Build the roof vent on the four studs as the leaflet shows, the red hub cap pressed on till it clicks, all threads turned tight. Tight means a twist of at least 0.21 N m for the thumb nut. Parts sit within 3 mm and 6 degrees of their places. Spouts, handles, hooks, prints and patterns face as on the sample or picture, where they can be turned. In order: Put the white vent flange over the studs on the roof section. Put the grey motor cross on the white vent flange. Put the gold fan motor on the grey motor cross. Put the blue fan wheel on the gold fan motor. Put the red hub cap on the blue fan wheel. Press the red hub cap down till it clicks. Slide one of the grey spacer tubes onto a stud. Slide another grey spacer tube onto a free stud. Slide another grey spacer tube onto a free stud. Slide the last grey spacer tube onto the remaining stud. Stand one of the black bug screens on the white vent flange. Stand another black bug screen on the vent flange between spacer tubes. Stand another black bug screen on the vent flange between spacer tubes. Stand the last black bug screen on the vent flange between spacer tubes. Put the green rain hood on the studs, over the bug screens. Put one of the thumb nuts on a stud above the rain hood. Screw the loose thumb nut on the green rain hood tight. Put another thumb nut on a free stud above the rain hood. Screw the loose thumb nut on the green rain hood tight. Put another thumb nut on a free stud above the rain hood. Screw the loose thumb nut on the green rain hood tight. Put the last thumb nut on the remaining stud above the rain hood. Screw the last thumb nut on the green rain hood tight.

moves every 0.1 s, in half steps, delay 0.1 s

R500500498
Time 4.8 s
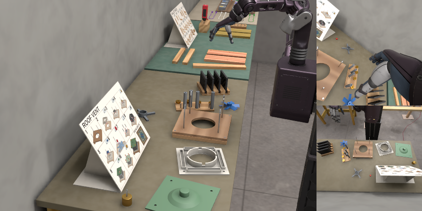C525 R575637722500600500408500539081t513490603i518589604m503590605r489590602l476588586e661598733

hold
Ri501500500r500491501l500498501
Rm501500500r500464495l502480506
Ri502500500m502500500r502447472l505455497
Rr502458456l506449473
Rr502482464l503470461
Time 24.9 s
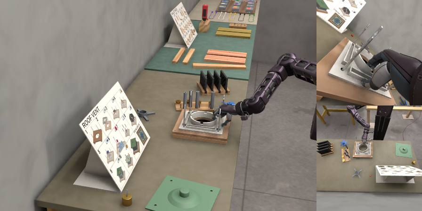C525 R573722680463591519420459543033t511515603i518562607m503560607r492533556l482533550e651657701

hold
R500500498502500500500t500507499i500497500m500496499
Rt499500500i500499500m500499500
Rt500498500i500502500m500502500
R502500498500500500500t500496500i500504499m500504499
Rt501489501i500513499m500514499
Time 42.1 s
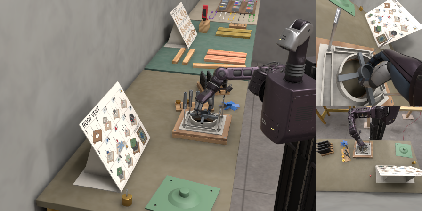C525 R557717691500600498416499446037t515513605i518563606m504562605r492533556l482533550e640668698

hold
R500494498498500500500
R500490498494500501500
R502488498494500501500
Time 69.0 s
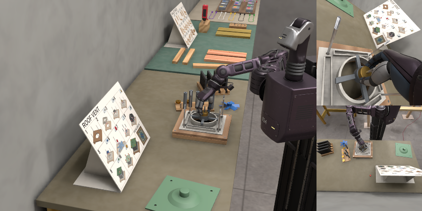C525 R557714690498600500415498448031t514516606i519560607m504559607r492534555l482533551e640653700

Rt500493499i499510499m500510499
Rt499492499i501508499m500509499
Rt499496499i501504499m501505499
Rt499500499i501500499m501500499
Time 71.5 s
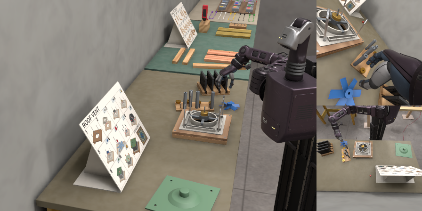C525 R591707749499600500400499493046t513510605i520568605m506568605r492534555l482533551e647657696

R540584522500510500500
R522574511
R509554503
R502530498502500498500
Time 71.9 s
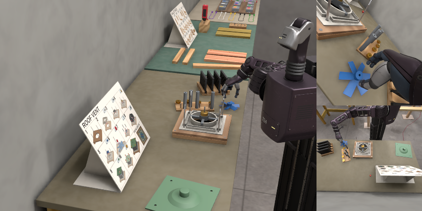C525 R599723754499600499400499498046t513510605i520568605m506568605r492534555l482533551e645667696

hold
hold
hold
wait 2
R497510496t500503500i500498500m500498500l500500499
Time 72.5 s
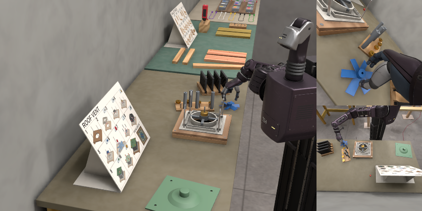C525 R599725754500600500400500498046t513510605i520568605m506568605r492534555l482533551e644669696

R497520492t501514498i499493499m500493498r500500499l500500498
R497526492t500505500i500497500m500497500r500501500l501500500
R499524496t501516497i499491499m500491499r500500499l501500499
R500516498t499496501i500500501m500501501r500500501l500500501
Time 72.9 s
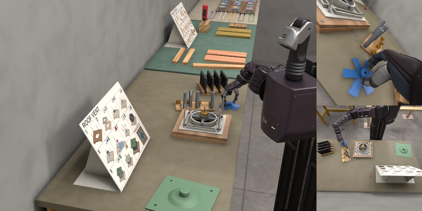C525 R599729753500600500400500498033t513519604i520564605m505564605r492534555l482533550e644671695

R498506498i501502500
R497500496
Rt500496500m500501500
hold
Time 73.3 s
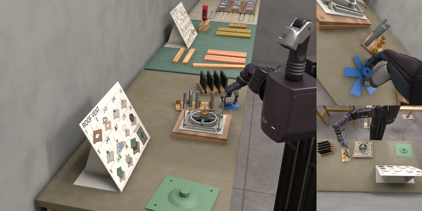C525 R599731753500600500400500498036t512516605i520564605m506564605r492534556l482533550e643672695

Rt502513500i498494501m498492501
Rm498493501
Ri498494501m498492501
Ri499492500m499491499
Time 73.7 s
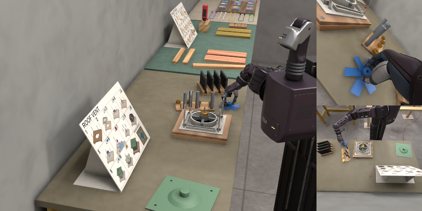C525 R599731753500600500400500498021t514525605i519559606m504558606r492534556l482533550e643672695

Rt500506499i499491499m500490499
Rt500509497i499490498m500489497
Rt499513496i499488497m501490497
Rt499516496i500488497
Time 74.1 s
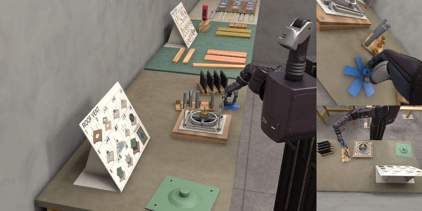C525 R599731753500600500400500498018t515523606i518554606m502553607r492534556l482533550e643672695

Rt499520494
Rt499523493
hold
hold
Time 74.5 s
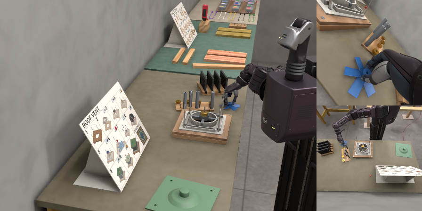C525 R599731753500600500400500498017t514524606i519553606m503553607r492534556l482533550e643672695

R500488498
R500472498
R500444498
R497420496e518448501
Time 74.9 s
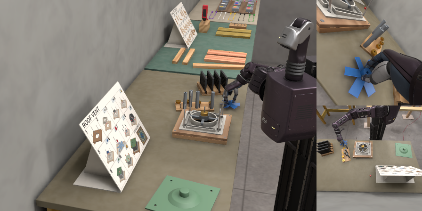C525 R599727753500600500400500498017t513524605i519553607m503554607r492534556l482533550e644671695

R493398493e519432503
R486390488500498500500e513430504
R464396477500494500500e505436503
R444412466500492500500
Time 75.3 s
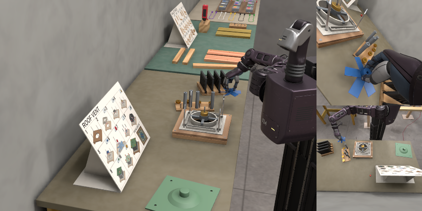C525 R598708752500600500400500498017t513524605i519553607m503554607r492534556l482533550e648659695

R424428453500490500500
R416440444500488502500
R413454437500486502500
R414464431500486502500
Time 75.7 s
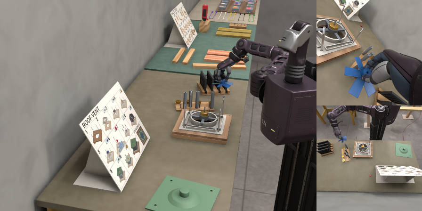C525 R583694743500600501400500490017t513524605i519553607m503554607r492534556l482533550e647649696

R419470422500486502500
R423474413500486502500
R436476405500484502500
R445480397500484502500
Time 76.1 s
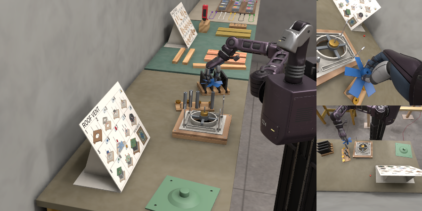C525 R568688728499600501402500481017t513524605i519553607m503554607r492534556l482533550e645644697

R456484391498484502500
R464492388498486502500
R472502387500486502500
R478516390500486500500
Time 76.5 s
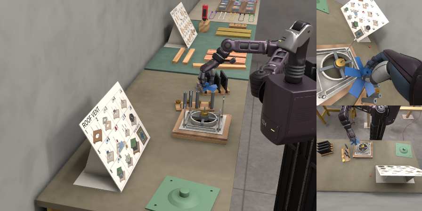C525 R559686707498600501404499470017t513524605i519553607m503554607r492534556l482533550e645640696

R485536405498488500500
R491552429498492500500
R495552458
R497540480500496500500
